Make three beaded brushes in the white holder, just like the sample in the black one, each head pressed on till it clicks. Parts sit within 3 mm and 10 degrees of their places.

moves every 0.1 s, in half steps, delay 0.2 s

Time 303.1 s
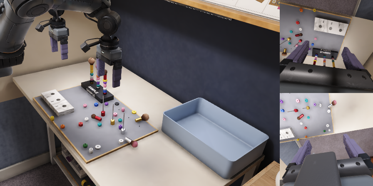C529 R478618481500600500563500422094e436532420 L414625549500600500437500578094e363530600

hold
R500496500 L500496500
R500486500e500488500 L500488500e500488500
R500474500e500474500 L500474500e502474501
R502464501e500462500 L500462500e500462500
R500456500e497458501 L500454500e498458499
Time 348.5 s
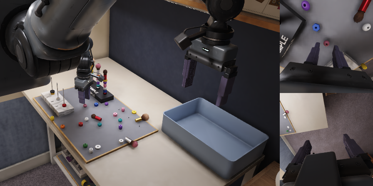C529 R543578395500600500563500422094e502492333 L442685550500600500464500407038e385567557

L503526499
L501536498
L501538498
L500526500
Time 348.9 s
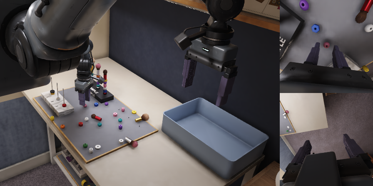C529 R543578395500600500563500422094e502492333 L442688549500600500464500407038e386569556

L500512500
L499504502
L500502500
hold
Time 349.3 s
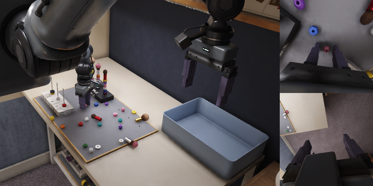C529 R543578395500600500563500422094e502492333 L442693549500600500464500407038e388572555

L500500500500500500478
hold
hold
hold
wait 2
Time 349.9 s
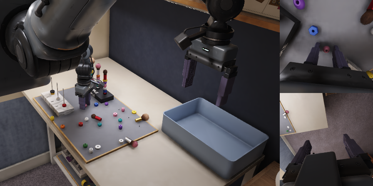C529 R543578395500600500563500422094e502492333 L442693549500600500464500407037e388572555

hold
hold
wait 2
L497484501
L492466502
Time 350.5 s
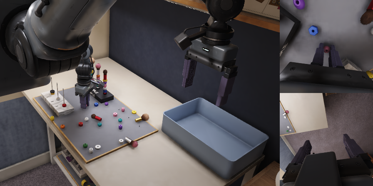C529 R543578395500600500563500422094e502492333 L442693549500600500464500407019e388572555

L474450511
L455440516
L440434522
L437434523
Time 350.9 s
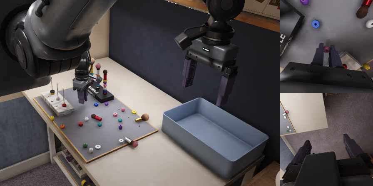C529 R543578395500600500563500422094e502492333 L436683551500600500464501407019e379566557

L435436524497500501500
L433440523
L429444525
L427448526
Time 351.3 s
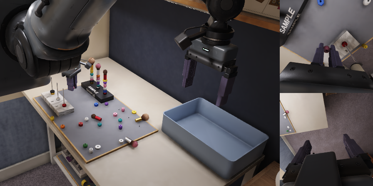C529 R543578395500600500563500422094e502492333 L424670556500600500464500407019e365559557

L421454528
L421464528
L429478525
L443488521
